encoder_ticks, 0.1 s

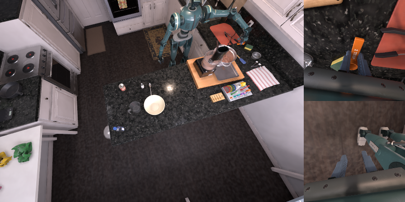R joints 2 26 -114 24 30 20 -112, 3 -334 478, -8 26 -96, -21 94 28, 40. L joints 98 75 -118 55 -94 66 -115, 421 720 996, 5 32 -94, -99 15 0, 19. Torso joints 486. Base. Camera 1332 -839 2173, -33 5 -94, 27 96 -4
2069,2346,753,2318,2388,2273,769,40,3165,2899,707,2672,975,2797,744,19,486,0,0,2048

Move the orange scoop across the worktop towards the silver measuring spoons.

2068,2345,752,2317,2388,2273,769,40,3157,2894,711,2649,988,2786,709,11,486,0,0,2048
